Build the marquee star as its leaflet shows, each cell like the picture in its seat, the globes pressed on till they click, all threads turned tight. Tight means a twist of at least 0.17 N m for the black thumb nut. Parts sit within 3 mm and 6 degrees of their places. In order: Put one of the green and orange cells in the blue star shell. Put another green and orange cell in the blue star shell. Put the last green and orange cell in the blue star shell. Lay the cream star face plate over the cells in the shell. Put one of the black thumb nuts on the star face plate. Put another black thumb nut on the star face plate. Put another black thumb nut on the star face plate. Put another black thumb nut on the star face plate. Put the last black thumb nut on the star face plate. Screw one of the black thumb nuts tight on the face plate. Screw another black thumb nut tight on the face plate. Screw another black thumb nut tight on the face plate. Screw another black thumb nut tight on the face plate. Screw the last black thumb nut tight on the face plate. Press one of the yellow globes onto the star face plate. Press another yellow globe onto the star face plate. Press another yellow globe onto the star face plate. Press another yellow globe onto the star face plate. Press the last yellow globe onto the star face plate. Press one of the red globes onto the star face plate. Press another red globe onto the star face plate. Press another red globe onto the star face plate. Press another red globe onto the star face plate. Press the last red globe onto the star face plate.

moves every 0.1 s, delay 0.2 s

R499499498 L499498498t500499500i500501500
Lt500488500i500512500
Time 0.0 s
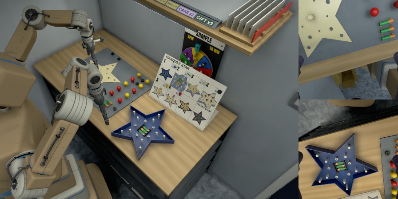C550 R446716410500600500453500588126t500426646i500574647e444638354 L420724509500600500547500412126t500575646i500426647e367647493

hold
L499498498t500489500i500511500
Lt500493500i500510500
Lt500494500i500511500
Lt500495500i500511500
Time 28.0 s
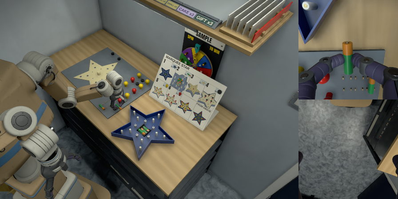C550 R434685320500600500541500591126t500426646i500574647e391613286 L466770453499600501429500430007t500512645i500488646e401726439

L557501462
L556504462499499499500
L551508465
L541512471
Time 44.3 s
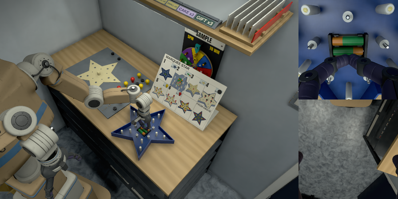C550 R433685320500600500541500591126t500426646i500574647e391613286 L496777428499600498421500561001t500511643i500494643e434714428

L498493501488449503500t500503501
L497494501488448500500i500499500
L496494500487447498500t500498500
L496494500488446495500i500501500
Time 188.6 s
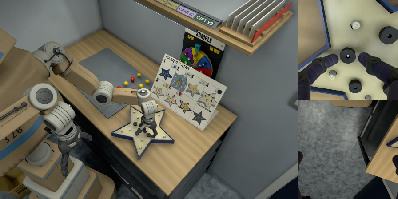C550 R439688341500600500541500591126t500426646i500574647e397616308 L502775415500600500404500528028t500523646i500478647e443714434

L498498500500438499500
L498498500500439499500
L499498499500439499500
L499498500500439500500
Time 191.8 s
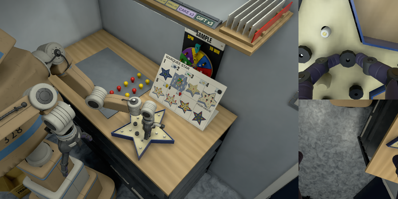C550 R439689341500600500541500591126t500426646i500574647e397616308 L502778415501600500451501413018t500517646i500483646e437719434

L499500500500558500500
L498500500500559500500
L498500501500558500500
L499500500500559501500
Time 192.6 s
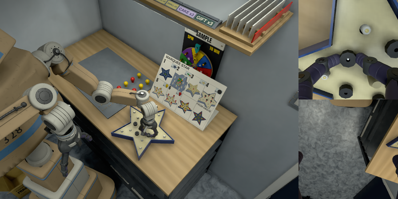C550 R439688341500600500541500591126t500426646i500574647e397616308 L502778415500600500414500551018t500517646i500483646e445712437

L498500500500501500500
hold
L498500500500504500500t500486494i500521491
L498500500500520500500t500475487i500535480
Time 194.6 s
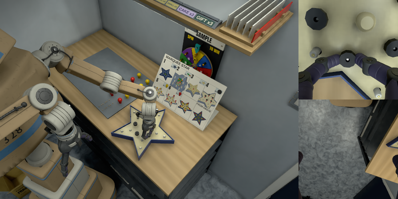C550 R439688341500600500541500591126t500426646i500574647e397616308 L503778416500600500562500578017t500516645i500483646e455702443

L498499499t500501500i500499500
Lt500503500i500497500
L497499500t500503500
L497499500
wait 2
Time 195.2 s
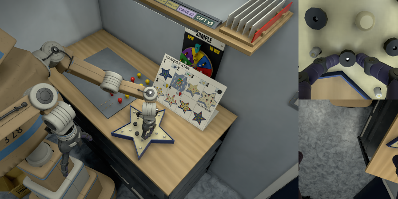C550 R439689341500600500541500591126t500426646i500574647e397616308 L503778416500600500563500577023t500519645i500480645e455702443

L497494500500495500500
L497490500500487500500t500501500
L496488499500473500500
L494489499500460500500e494508493
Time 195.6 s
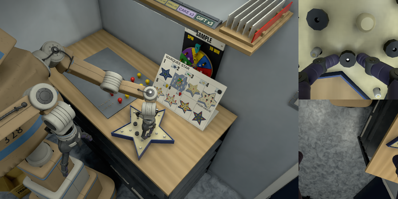C550 R439688341500600500541500591126t500426646i500574647e396616308 L502776416500600500553500585024t500520645i500480646e455702443

L493490499500451500500t500501500i500499500e485518486
L491492500500445499500t500502501i500499501e477525479
L490494501500443500500e471529475
L489495502500441500500t500502501i500499501e467529476
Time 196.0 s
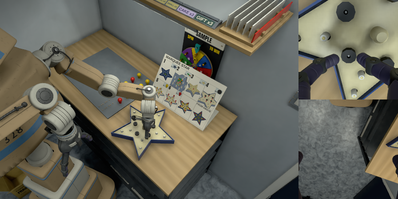C550 R439688341500600500541500591126t500426646i500574647e396616307 L501773416501600500485501599026t500521646i500479646e450708438

L489495502501442501500e471522484
L490495501501442500500e477516492
L491496500501442499500e483512497
L491498500500443499500e486509499
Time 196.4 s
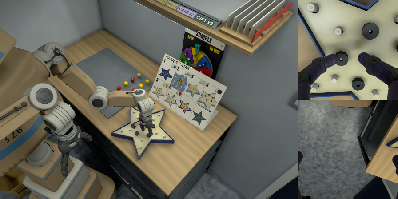C550 R439688341500600500541500591126t500426646i500574647e397616308 L497772416500600500417500556028t500523646i500478647e437718430

L492498500500443499500
L492498500500442500500
L492498500500442500500
L491498501500443499500
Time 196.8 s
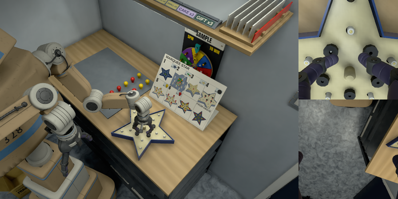C550 R439688341500600500541500591126t500426646i500574647e397616308 L494772417500600500402500479028t500523646i500478647e431722430

L491499501501442499500
L492499501500443500500
L492500500500442500500
L491500500500443500500
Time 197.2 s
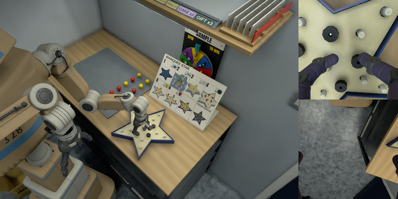C550 R439688341500600500541500591126t500426646i500574647e397616308 L492772417500600500441500419028t500523646i500478647e427724432

L491501501500443499500
L491502501500443499500
L491503501500446500500
L492503500500451500500
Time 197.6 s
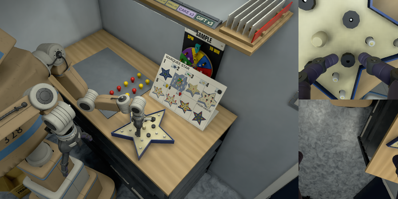C550 R439689341500600500541500591126t500426646i500574647e397616308 L489773418500600500517500401028t500523646i500478647e423726436

L494504500500464500500
L495503500500475500500
L497501500500487500500
hold
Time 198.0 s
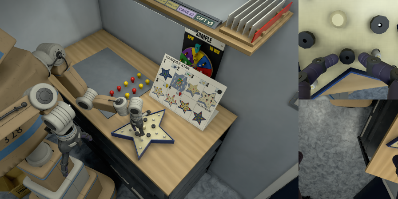C550 R439689341500600500541500591126t500426646i500574647e397616308 L486775418500600500567500425028t500523646i500478647e422727438

hold
L499498500500500500500
L499499500
L498501499
L497504499t500495500i500505500
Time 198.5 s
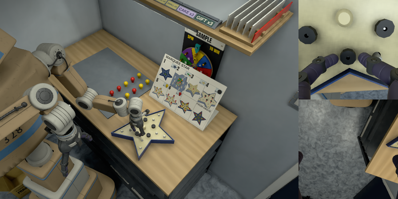C550 R439689341500600500541500591126t500426646i500574647e397616308 L486776418500600500570500428028t500523646i500478647e422727438

L497503499
L498501499t500495500i500505500
L499500499t500500499i500505500
L499500500501504500500t500497499i500505499
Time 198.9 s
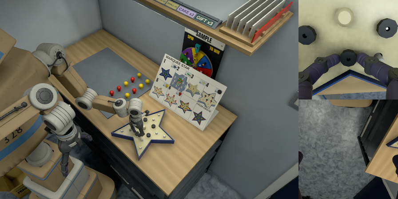C550 R439688341500600500541500591126t500426646i500574647e397616308 L486777418500600500569500428021t500519646i500481647e421727438

L499500500501525500500t500493497i500511496
L499500500500547500500t500488496i500516493
L498500499500560500500i500516493
L498500499500563500500
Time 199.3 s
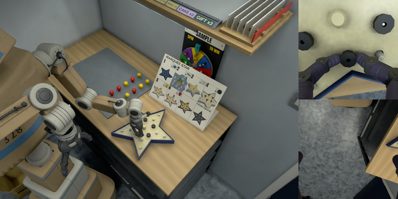C550 R439689341500600500541500591126t500426646i500574647e397616308 L486778418500600500533500406018t500518646i500483646e421727437

L499500500500563500500
L499499500500562500500e503498489
L498499500500562500500
L498499499500562500500
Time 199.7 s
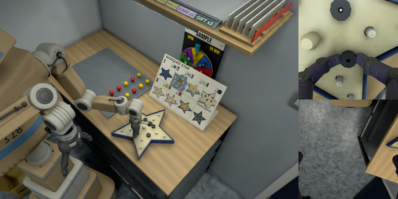C550 R439689341500600500541500591126t500426646i500574647e397616308 L486778418501600500447501415018t500518646i500483646e421727434

L499499500500563501500
L499499500500563501500
L498499499500563500500
L498499500500562500500
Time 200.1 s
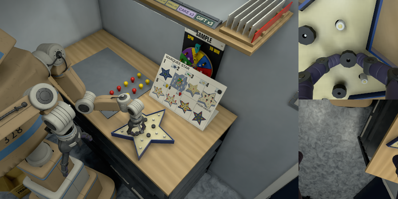C550 R439689341500600500541500591126t500426646i500574647e397616308 L486778418500600500403500478018t500518646i500483646e423726431

L499499500500562500500
L499499500501563500500
L498499499501562500500
L498499500500562500500
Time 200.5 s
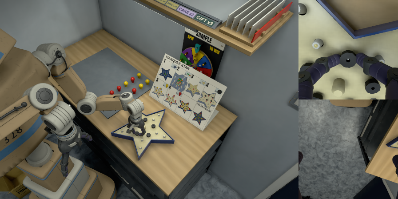C550 R439688341500600500541500591126t500426646i500574647e397616308 L486778418501600500421500562018t500517646i500483646e425725429

L499499500500564501500e507496500
L499499500500563501500
L498499500501563500500e502499503
L498499499500563500500e499501504
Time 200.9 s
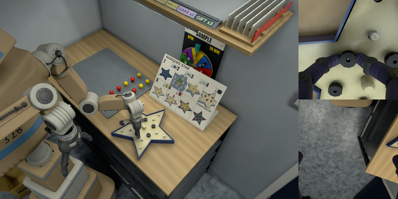C550 R439688341500600500541500591126t500426646i500574647e397616308 L486778418500600500498500600018t500517645i500483646e428723427

L499499500500563500500e499502504
L499499500500563500500e501500503
L498499500501563500500e502500502
L498499500501559500500t500492498i500512496
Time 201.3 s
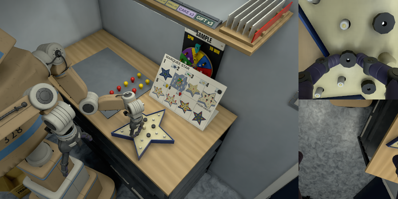C550 R439689341500600500541500591126t500426646i500574647e397616308 L486778418500600500576500565018t500517645i500483646e427723428

L498498500500538500500t500497499i500504499e502499501
Lt500501500i500499500
L498496500500498499500t500503500i500497500
L499493500500488499500t500503500i500497500
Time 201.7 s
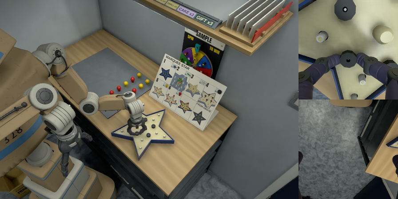C550 R439689341500600500541500591126t500426646i500574647e397616308 L486778418500600500599500514020t500518646i500482646e427723427

L499491499500468500500
L499490499500450500500i500498500
L498492499500441500500
L498495500500439500500t500501500
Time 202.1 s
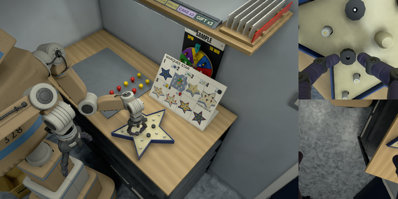C550 R439689341500600500541500591126t500426646i500574647e397616308 L486776418500600500585500552026t500521646i500479646e425724427

L498498500500439500500i500499500
L499499500500438499500t500501500
L499499500500437499500
L499498499500438500500
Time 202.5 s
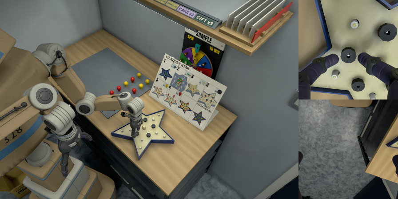C550 R439688341500600500541500591126t500426646i500574647e397616308 L486775418500600500515500599028t500522646i500478646e422726430

L498498500500438500500
L499498500500439499500
L499498499500439499500
L499499499500439500500
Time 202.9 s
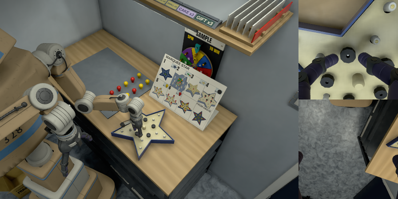C550 R439689341500600500541500591126t500426646i500574647e397616308 L486775418500600500426500567028t500522646i500478646e421727433

L498499500499438500500
L498498500500439499500
L498498500500438499500
L499498500500439500500
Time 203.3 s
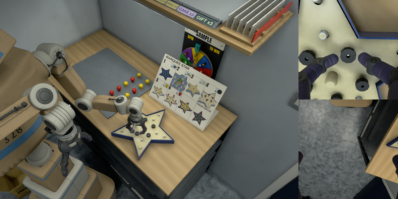C550 R439689341500600500541500591126t500426646i500574647e397616308 L486775418500600500401500485028t500522646i500478646e421727436

L499498499500439500500
L499498499500439499500
L499498500500439499500
L498498500500438500500
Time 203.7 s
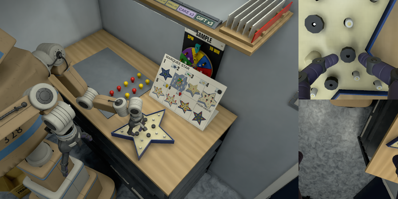C550 R439689341500600500541500591126t500426646i500574647e397616308 L486775418500600500448500414028t500522646i500478646e423727439

L498498499500439500500
L498499499500439500500
L499500500500439500500
L499502500500442500500
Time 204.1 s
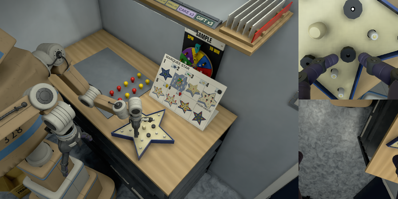C550 R439689341500600500541500591126t500426646i500574647e397616308 L486775418500600500521500402028t500522646i500478646e426726441

L499501500500463500500
L499499499500484500500
hold
hold
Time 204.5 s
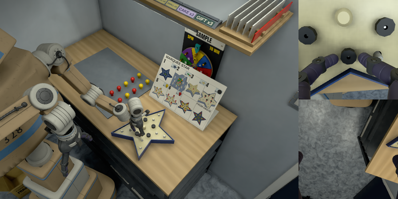C550 R439689341500600500541500591126t500426646i500574647e397616308 L486776418500600500570500429028t500522646i500478646e428724441

L498502500
L498504500t500495500i500505500
L498503499
L498501499
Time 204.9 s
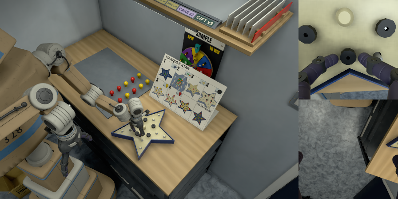C550 R439688341500600500541500591126t500426646i500574647e397616308 L486777418500600500570500428027t500522646i500479646e428725441

Lt500501500i500505500
L498500500500504499500t500497499i500506498
L498500500500525499500t500492497i500511496
L499500499501548500500t500487496i500515494
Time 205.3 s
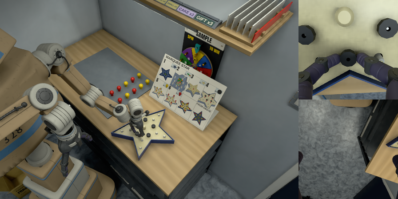C550 R439688341500600500541500591126t500426646i500574647e397616308 L486778418500600500568500427021t500520646i500482647e427725440

L499500499501561500500
L499500500500562500500i500515494
L498499500500563500500i500516494
L498499500500563500500
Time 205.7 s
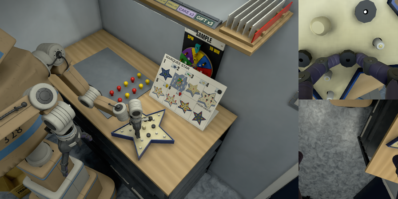C550 R439688341500600500541500591126t500426646i500574647e397616308 L486778418500600500500500400018t500517646i500483646e424726439

L499500500500563500500
L499499499500563500500
L498499499500562500500
L498500499500563500500
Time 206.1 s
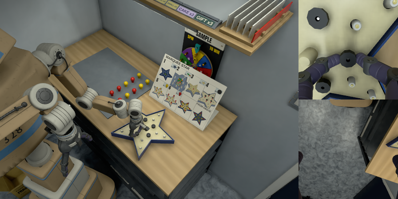C550 R439689341500600500541500591126t500426646i500574647e397616308 L486778418500600501422501437018t500517646i500483646e422727438

L498500499500564500500
L498499499500563500500
L498499499500562501500
L498500499500562501500
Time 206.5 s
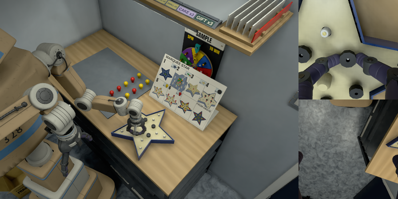C550 R439689341500600500541500591126t500426646i500574647e397616308 L486778418501600500405501532018t500517646i500483646e420728436

L498500499500562500500
L498499499500562500500
L498499499501563500500
L498500499501564500500
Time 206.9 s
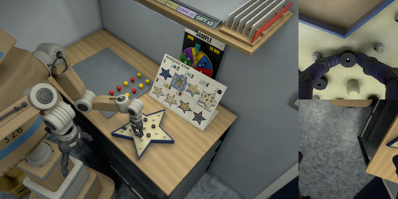C550 R439689341500600500541500591126t500426646i500574647e397616308 L486778418501600500454500589018t500518646i500483646e421727433

L498500499500564501500
L498499499500564501500e513494491
L498499499500562500500
L498499500501563500500
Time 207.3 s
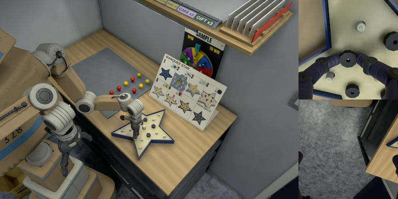C550 R439689341500600500541500591126t500426646i500574647e397616308 L486778418500600500541500591018t500518646i500483646e424725430

L498499500501562501500
L498499500501560501500t500492497i500512496e507496500
L498499500500538500500t500497499i500504499
L498498500t500501500i500499500
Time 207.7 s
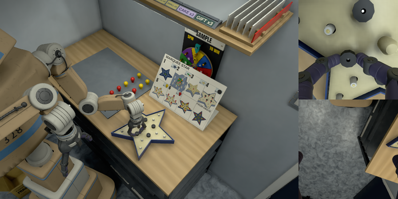C550 R439688341500600500541500591126t500426646i500574647e396616308 L486778418500600500598500519019t500518646i500483646e427724428

L498496500500498500500t500503500i500497500
L498494500500487500500t500503500i500496500
L498491500500468500500
L498489500500450500500t500502500
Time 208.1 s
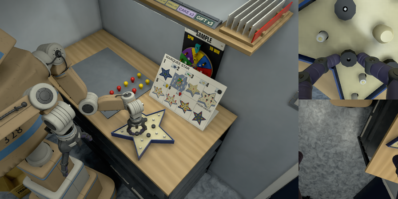C550 R439689341500600500541500591126t500426646i500574647e397616308 L486777418500600500598500521024t500521646i500480646e426724427

L499492499500440500500
L499496499500438500500
L499498500500437500500
L499498500500439499500
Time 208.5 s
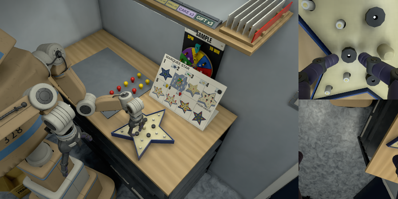C550 R439688341500600500541500591126t500426646i500574647e397616308 L486775418500600500545500589028t500523646i500478646e423725428

L499498500500439499500
L498498499500438500500
L498498500500439500500
L499499500500438499500i500499500
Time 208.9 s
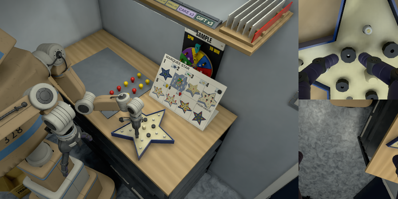C550 R439688341500600500541500591126t500426646i500574647e397616308 L486775418500600500461500592028t500523646i500478646e421727431

L499499500500438499500
L498499500499439500500
L498498499499438500500
L499498499500439499500
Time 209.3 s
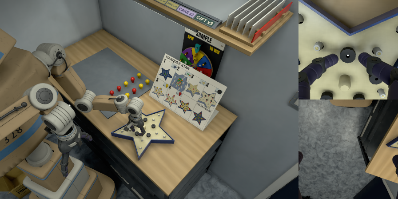C550 R439688341500600500541500591126t500426646i500574647e397616308 L486775418500600500408500539029t500523646i500478646e421727435

L499498499500439499500
L499498500500437500500
L499498500500438500500
L499498500500439500500
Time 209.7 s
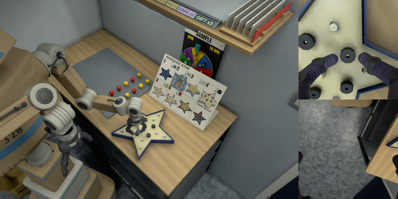C550 R439688341500600500541500591126t500426646i500574647e397616308 L486775418500600500417500445029t500523646i500478646e422727438

L498498499500439500500
L498498499500439500500
L498499500500437500500
L499499500500439500500
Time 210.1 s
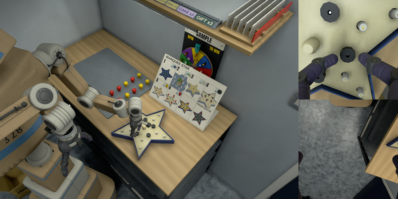C550 R439689341500600500541500591126t500426646i500574647e397616308 L486775418500600500488500401029t500523646i500477646e424726440

L499500500500438500500
L499501499500442500500
L498501499501463500500
L498499500501486500500
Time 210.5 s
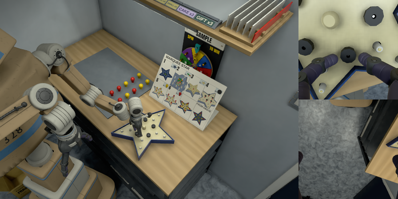C550 R439689341500600500541500591126t500426646i500574647e397616308 L486776418500600500566500425029t500523646i500477646e428725441

L499498500
hold
L499499499
L498502499
L498504499t500495500i500505500
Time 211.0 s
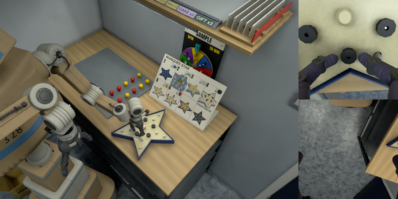C550 R439688341500600500541500591126t500426646i500574647e397616308 L486776418500600500569500428029t500523646i500477646e428725441

L498503500
L499501500t500495500
Lt500500499i500505500
L499500500500504499500t500496498i500505498
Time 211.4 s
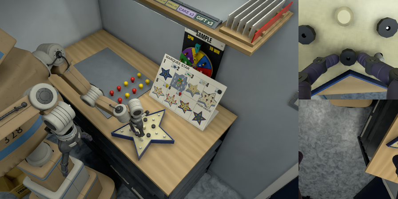C550 R439689341500600500541500591126t500426646i500574647e397616308 L486778418500600500569500428023t500520646i500481647e428725440

L499500500500524499500t500491497i500511496
L499500500500547500500t500488496i500516494
L499499500500559500500
L498500500500563500500
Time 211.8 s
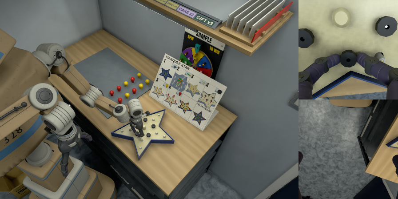C550 R439688341500600500541500591126t500426646i500574647e397616308 L486778418500600500543500409020t500518646i500482646e426726440

L499500500500562500500
L499499499500562500500
L499499499500563500500
L498499499500563500500
